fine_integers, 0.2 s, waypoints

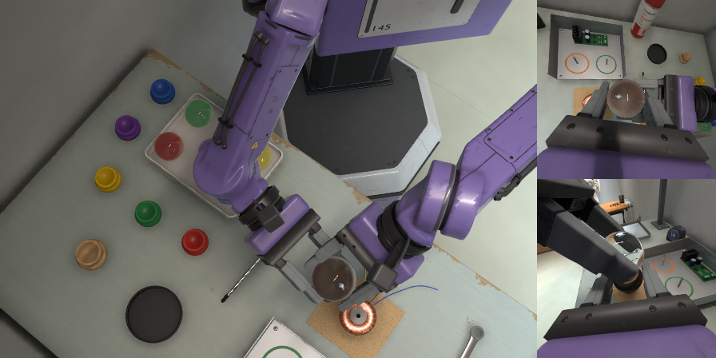R 553 -234 142, 76 57 -30, 60 -80 1, 51. L 559 -233 180, 24 -60 -76, -84 -52 14, 59. Camera 657 -332 971, -30 4 -95, 14 99 0
55311,-23371,14204,-21522,-7287,-15805,5081,55948,-23263,17968,22991,-12008,7251,5913

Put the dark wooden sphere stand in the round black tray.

55260,-23398,14383,-21479,-7289,-15863,4074,55987,-23154,17690,22999,-12012,7246,4912
